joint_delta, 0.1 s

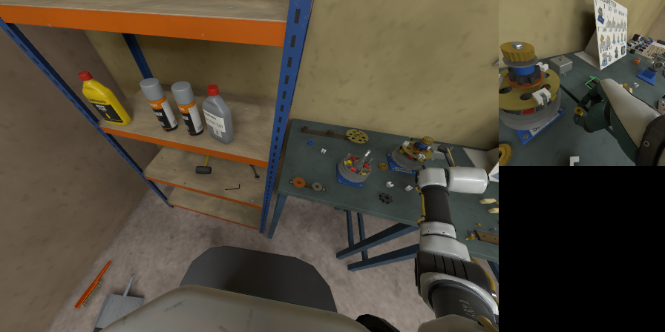R joints 29 39 60 6 -49 70, 559 -646 45, 44 2 -90, 31 -94 13, 5, tips 15 31 124, 16 59 125, 6 44 67, -10 40 59, -21 39 54. Torso joints 360. Base. Head 9 51. Camera 81 6 604, 60 10 -79, 15 -99 -1

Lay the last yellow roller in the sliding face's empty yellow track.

R457513585489444366495t501511496i501490497m500500498r500501498l500501499 B500500500
